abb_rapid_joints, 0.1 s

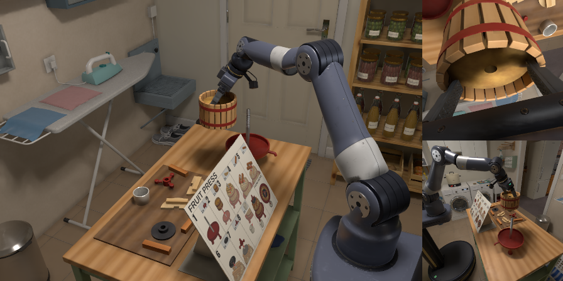R joints 38 49 47 24 64 130, 633 -352 350, 51 6 -86, -9 100 1, 99. Torso joints 585. Base. Camera 114 795 942, 37 -77 -52, -91 -42 -3
MoveAbsJ [38.4,48.5,46.8,23.6,63.8,129.6], vmax, fine, tool0;
g_MoveTo 99.2;
Set_torso [585.5];
Set_base [0.0,0.0,0.0];

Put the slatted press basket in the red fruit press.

MoveAbsJ [42.7,50.3,41.7,23.6,66.8,129.6], vmax, fine, tool0;
g_MoveTo 110.0;
Set_base [0.1,0.2,0.0];
